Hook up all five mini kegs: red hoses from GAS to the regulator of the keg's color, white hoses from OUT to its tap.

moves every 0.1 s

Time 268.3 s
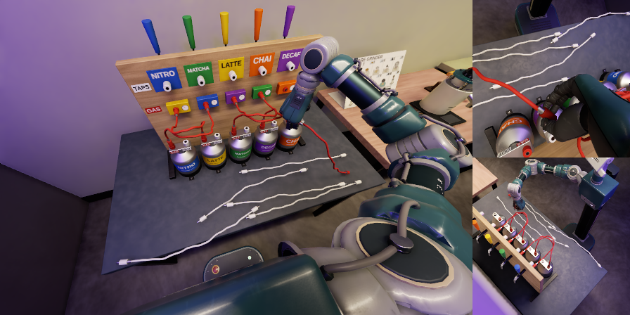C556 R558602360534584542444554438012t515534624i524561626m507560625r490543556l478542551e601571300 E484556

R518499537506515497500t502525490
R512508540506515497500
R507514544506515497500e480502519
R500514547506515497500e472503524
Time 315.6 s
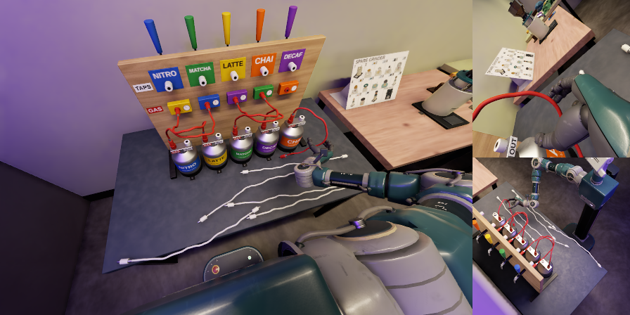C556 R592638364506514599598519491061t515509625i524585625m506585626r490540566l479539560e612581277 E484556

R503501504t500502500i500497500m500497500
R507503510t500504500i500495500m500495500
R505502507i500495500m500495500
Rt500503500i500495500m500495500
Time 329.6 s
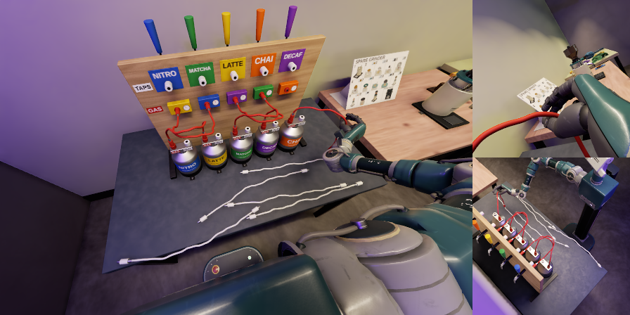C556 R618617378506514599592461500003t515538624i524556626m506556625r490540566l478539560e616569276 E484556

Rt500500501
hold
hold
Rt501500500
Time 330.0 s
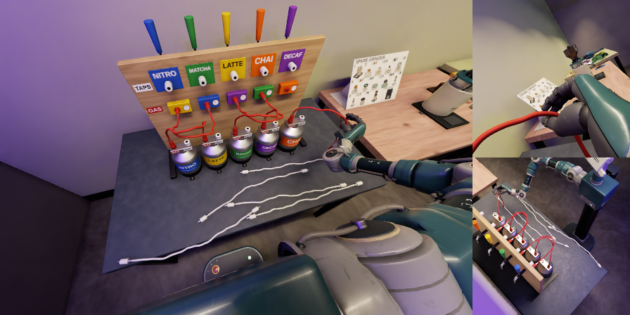C556 R618617378506514599592461500003t515538625i524556626m506556625r490540566l478539560e616569276 E484556

hold
R502503500
R505507502500500501500
R505512503500501505500t500500499
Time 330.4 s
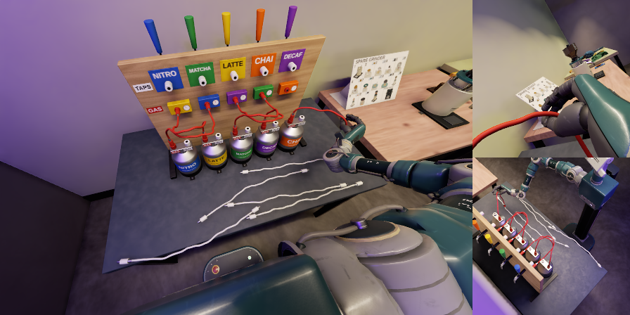C556 R619620379506514599593462500003t516538625i524556626m506556625r490540566l478539560e615570276 E484556

R502515503501502508500
R494515502501502510500
R486514499500502512500
R482511498501502513500
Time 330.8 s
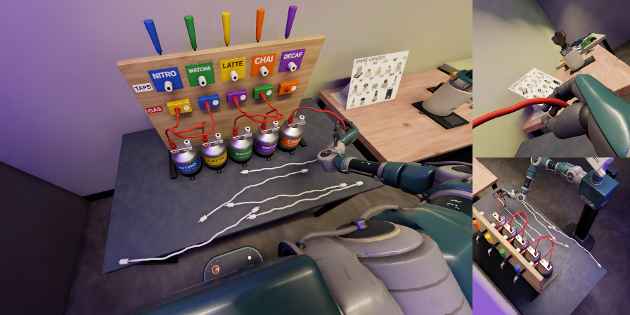C556 R616626380506514599598478497003t516538624i524556626m506556625r490540566l478539560e613575277 E484556

R481510497501502513500
R482511498501502514500
R482513498501501514500
R485516499500501513500
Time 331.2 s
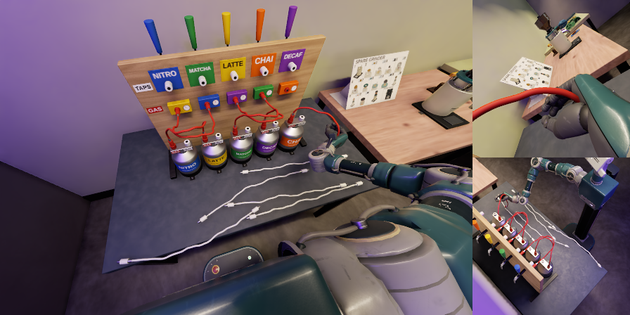C556 R609632380506514599600499494003t516538624i524556626m506556625r490540566l478539560e612579279 E484556

R489518499500502513500
R493519500501502512500
R496520500501502511500
R499518500500501508500
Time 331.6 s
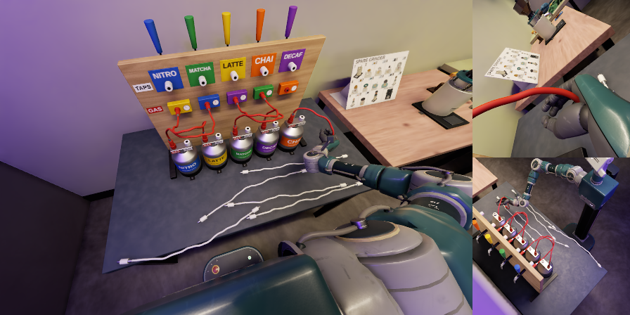C556 R606641380506514599598516492003t516538624i524556626m506556625r490540566l478539560e610584280 E484556

R500514500500500504500t499500501
R500508500
R500503499
hold
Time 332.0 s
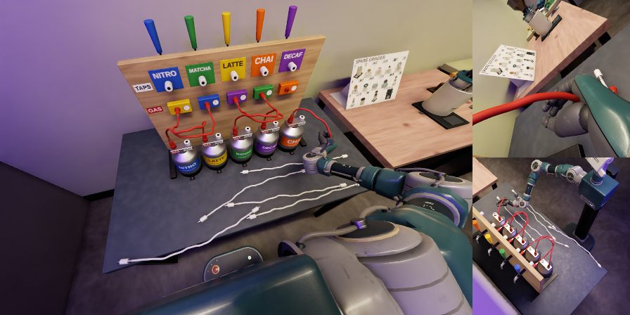C556 R607644381506514599598518492004t515537625i524556626m506556625r490540566l478539560e608586280 E484556

hold
Rt500501499
Rt501494499i500505500m500505500
Rt501487499i500511500m500511500
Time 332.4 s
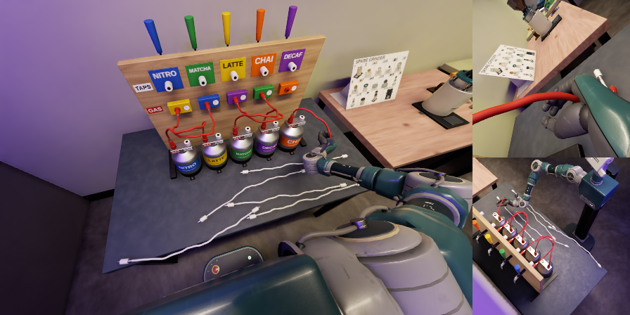C556 R607644381506514599598518492008t515535624i524558626m506559625r490540566l478539560e608586280 E484556

Rt500480499i500516500m500516500
Rt500482500i500517500m500517500
Rt500490501m500511500
Rt500496501
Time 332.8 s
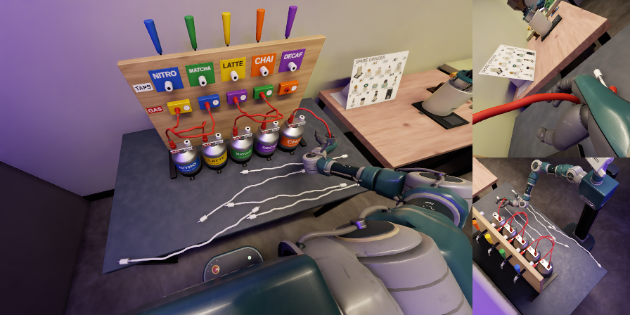C556 R607644381506514599598518492045t515516624i524576626m506577625r490540566l478539560e608586280 E484556

hold
hold
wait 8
R499497494
R499495487
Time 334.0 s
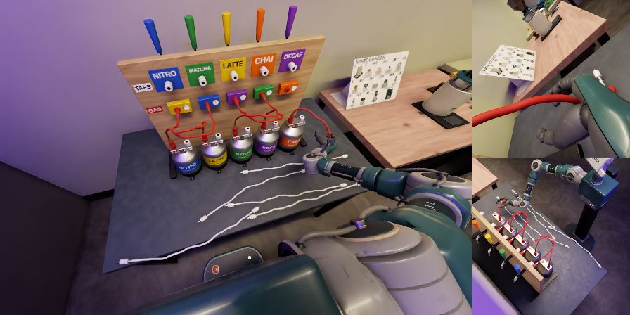C556 R606644379506514599598518492046t515516625i524577626m506577625r490540566l478539560e609586279 E484556

R499494482
R499493481
R499494482
R498494483
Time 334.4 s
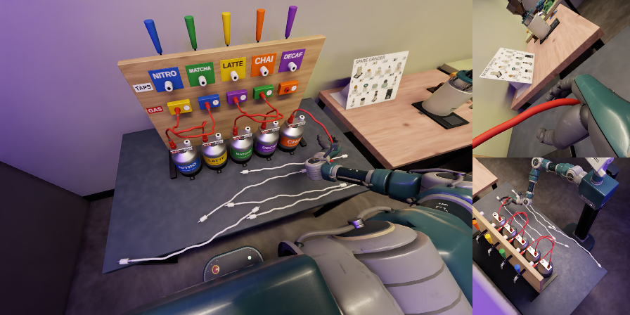C556 R606642372506514599598518492046t515516625i524577626m506577625r490540566l478539560e612581277 E484556

R498494482
R498494482
R499495487
Rt500501499
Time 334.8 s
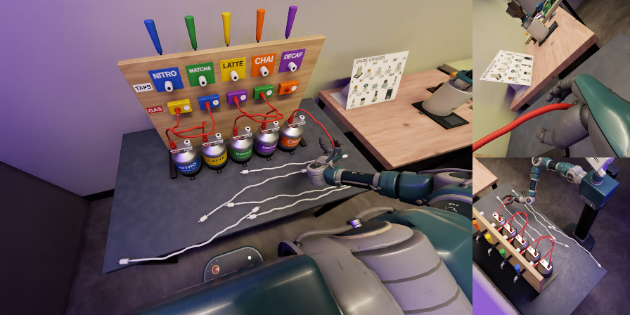C556 R606640366506514599598518492046t515516625i524577626m506577625r490540566l479539560e614577275 E484556

hold
Rl501500499
Rt500499500r501495500l502497501
Rr500499506l501500506
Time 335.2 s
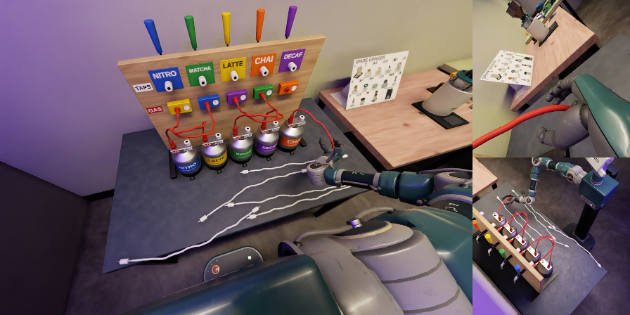C556 R606640366506514599598518492046t515517624i524577626m506577625r490538567l480537561e614577275 E484556

Rr499502509l500502508
Rr498502510l498501508
Rr498503510l498502508
Rr499504510l499503508
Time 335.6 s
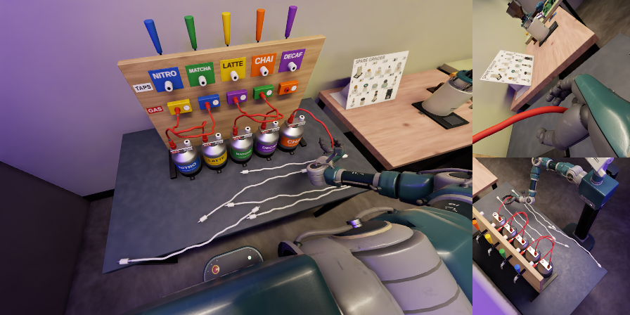C556 R606640366506514599598518492046t515516624i524577626m506577625r488541580l478539571e614577275 E484556

Rr500505510l499504508
Rr500506509l500505508
Rr500507509l500506508
Rr500508509l500507507
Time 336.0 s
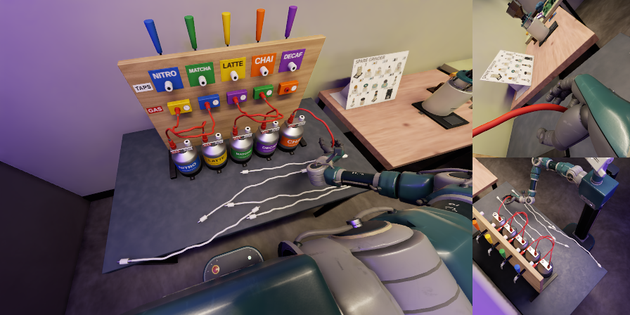C556 R606640366506514599598518492046t515516624i524577626m506577625r489548592l477545582e614577275 E484556

Rr500509508l500505506
Rr500510508l500503505
Rr500510507l500502504
Rr500511507l500502504
